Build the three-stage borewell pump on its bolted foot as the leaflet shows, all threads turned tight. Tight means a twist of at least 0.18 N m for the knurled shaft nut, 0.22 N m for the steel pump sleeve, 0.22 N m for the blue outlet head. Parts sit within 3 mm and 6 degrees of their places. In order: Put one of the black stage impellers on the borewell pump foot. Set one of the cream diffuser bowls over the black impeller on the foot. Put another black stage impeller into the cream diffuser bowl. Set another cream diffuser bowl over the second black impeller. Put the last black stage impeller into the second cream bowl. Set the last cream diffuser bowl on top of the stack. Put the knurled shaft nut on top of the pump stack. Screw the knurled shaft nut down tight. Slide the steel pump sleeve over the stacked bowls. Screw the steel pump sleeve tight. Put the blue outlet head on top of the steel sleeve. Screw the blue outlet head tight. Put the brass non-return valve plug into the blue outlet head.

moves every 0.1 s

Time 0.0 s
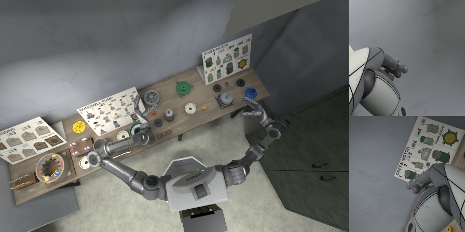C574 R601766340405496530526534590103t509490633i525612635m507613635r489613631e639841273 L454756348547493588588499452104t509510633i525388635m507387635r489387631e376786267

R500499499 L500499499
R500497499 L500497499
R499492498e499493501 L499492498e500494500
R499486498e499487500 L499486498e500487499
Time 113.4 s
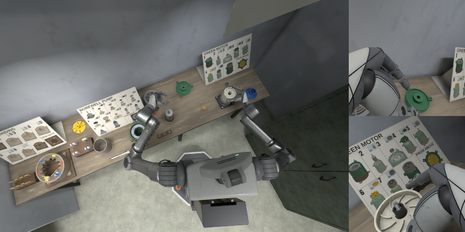C574 R600819383426554539546499589103t509490633i526613635m507612636r489543571e671806265 L480785361573564523531500405021t514475634i517423635m507453580r489456571e424808259

hold
R501498499
R507494496
R516488491
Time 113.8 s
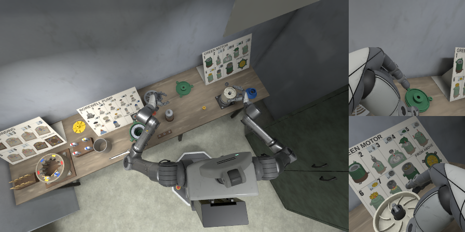C574 R602818382426555539546499589103t509490633i526612635m507612636r489543571e672805265 L480785361573564523531500405021t514475634i517423635m507453580r489456571e424808259

R523482487
R527479485
R520477489499496498500
R507478496498491495500e531453515
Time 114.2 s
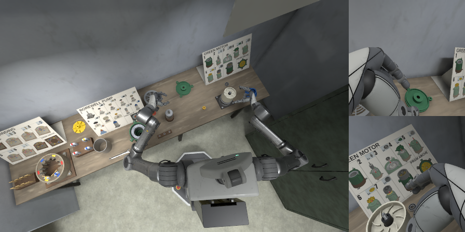C574 R611809377426556536543499590103t509490633i526612635m507612636r489543571e682795260 L480785361573564523531500405021t514475634i517423635m507453580r489456571e424808259

R485481506497483490500
R465485512495476485500
R454490512495472482500
R450493509497471481500
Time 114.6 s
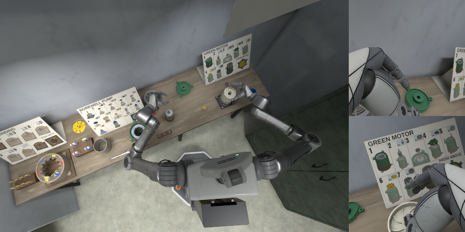C574 R596806381432572508511499599103t509490633i526612635m507612636r489543571e689772282 L480785362573564523531500405021t514475634i517423635m507453580r489456571e424808259

R450498504499471481500
R451501501501471481500
R453508497503471481500
R455514493505470482500
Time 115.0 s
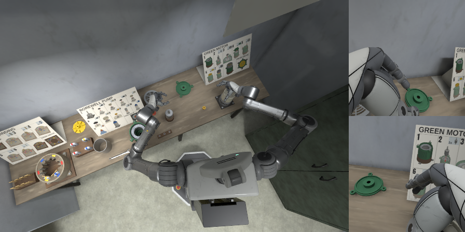C574 R578809380455588486470500595103t509490633i526612635m507612636r489543571e680759305 L480785361573564523531500405021t514475634i517423635m507453580r489456571e424808259

R460522488507470483500
R464527484509471484500
R467532481511472485500
R469534479512472486500
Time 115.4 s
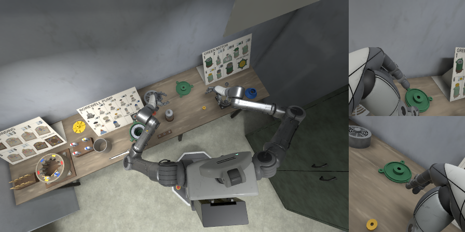C574 R564821374483597485434500575103t509490633i526612635m507612636r489543571e668760319 L480785361573564523531500405021t514475634i517423635m507453580r489456571e424808259

R472533479512473488500e473510519
R474531480512475490500e476511515
R480524484510481493500e481511510
R487517488508487496500e488509505
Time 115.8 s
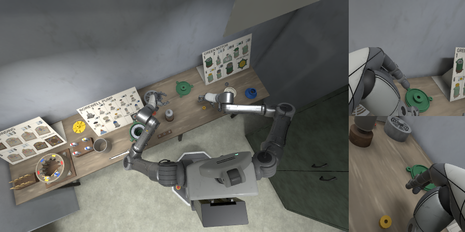C574 R555833368499600497413501550103t509490633i526612635m507612636r489543571e659765325 L480785361573564523531500405021t514475634i517423635m507453580r489456571e424808259

R494508494504493498500e493504503
hold
hold
R501499499
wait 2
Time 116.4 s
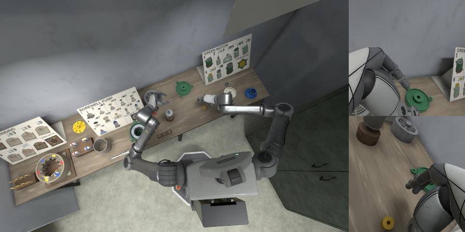C574 R554835367500600499411501546103t509490633i526612635m507612636r489543571e657766326 L480785361573564523531500405021t514475634i517423635m507453580r489456571e424808259

hold
R501499499
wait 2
R501503499t500502501i500499501m500499500
R501507499t501505501i500496501m500496500
R500512499501500501500t501509501i500493501m500492500
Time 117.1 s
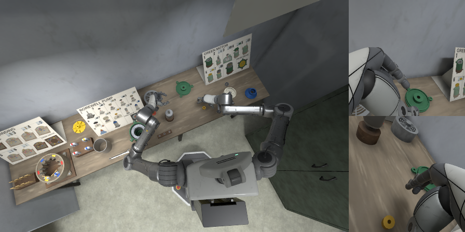C574 R554836367500600499411501546103t509491633i526610635m507611636r489543571e657767325 L480785361573564523531500405021t514475634i517423635m507453580r489456571e424808259

R500514500t502510500i500491500m500490500
R500516500i500489500m500489500
R500517499i500491499m500489500
R500516499t500502499i500491500m500489500
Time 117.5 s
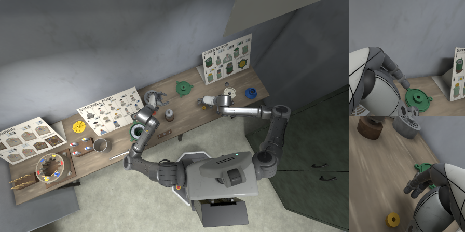C574 R554843367500600500411500546079t511502634i526598636m507598636r489543571e656772324 L480785361573564523531500405021t514475634i517423635m507453580r489456571e424808259

R501514500t501505500i500491500m500489500
R501512499t501509500i500490500m500489500
R500510499t502511500i500489500m500490500
R500508499t502511500i500495500m500495500
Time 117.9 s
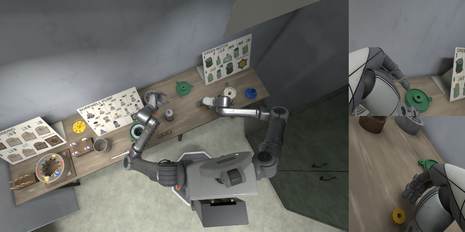C574 R554849367500600500411500546058t512510634i526586636m507584636r489543571e655775323 L480785361573564523531500405021t514475634i517423635m507453580r489456571e424808259

R501507499t502510500i500495500m500496500
R501507499t500502500
R501507499t500506499i499493499m500494499r500500498
R500507499t500501500i500499500m501500500r499500500
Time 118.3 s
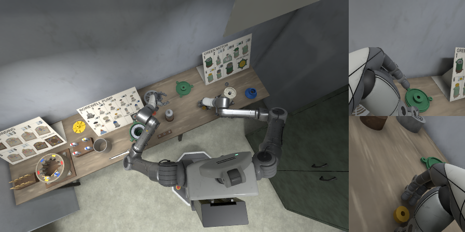C574 R554852367500600500411500546046t513518634i526580635m506580635r489543571e654777322 L480785361573564523531500405021t514475634i517423635m507453580r489456571e424808259

R500505499t500501500m500501500r500500501
R500503499t500501500r500500501
hold
hold
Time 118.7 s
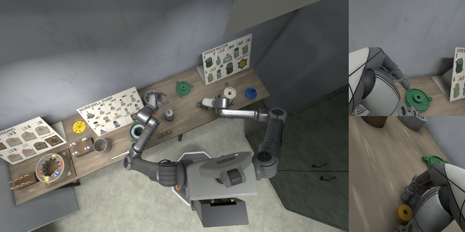C574 R554854367500600500411500546043t514521634i526580636m507581635r489543571e654778322 L480785361573564523531500405021t514475634i517423635m507453580r489456571e424808259

hold
Rt500503501i500496500m500496500
Rt501504501i500494500m500495500
Rt501504500m500495500
Rt501506500i500494500m500495500
Rt501506500i500494500m500495500
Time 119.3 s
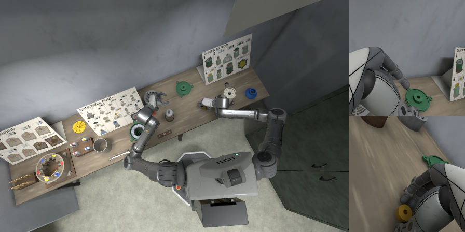C574 R554854367500600500411500546034t514524634i526574636m506575635r489543571e654778322 L480785361573564523531500405021t514475634i517423635m507453580r489456571e424808259

Ri500494500m500495500
Rt501505500i500494500m500495500
Rt501506500i500494500m500495500
Rt501506500i500494500m500495500
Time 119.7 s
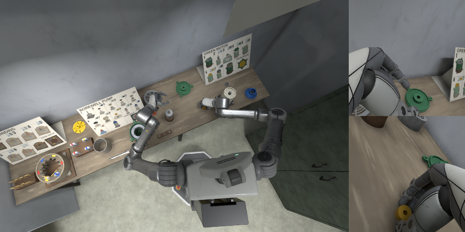C574 R554853367500600500411500546023t515528635i526567636m506569635r489543571e654778322 L480785361573564523531500405021t514475634i517423635m507453580r489456571e424808259

Rt500501500i500499500m500495500
Rt501507498i499496498m500498499
Rt502515496i498492497m500495497r500500498
Rt503523493i498489496m500492496r500500497
